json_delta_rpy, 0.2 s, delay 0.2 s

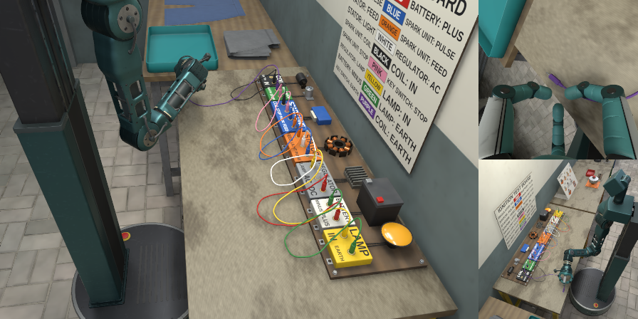R 233 372 46, -9 55 -83, 14 -82 -55, 24, tips 0 -20 137, 17 10 137, -18 10 137. Base. Camera 233 -894 755, 13 75 -65, 99 -14 3

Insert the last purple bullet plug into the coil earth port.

{"arm": {"position": {"x": -2.5, "y": 11.7, "z": -15.2}}}
